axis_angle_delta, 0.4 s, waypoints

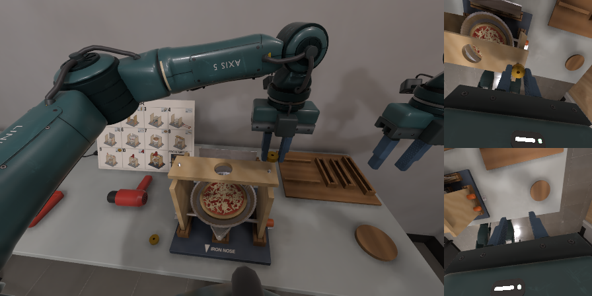R 416 -305 1054, -2 1 -100, 5 -100 -1, 45. L 419 -69 1050, -1 0 -100, 1 -100 0, 25. Base. Camera 115 10 1297, 78 9 -61, 11 -99 0

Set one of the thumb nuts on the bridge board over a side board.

right position: 0.1 -0.6 0.1; rotation: -0.23 -0.28 0.93 1.8
left position: -0.1 0.0 -0.3; gripper: 1.8
base: 0.0 0.0 0.0
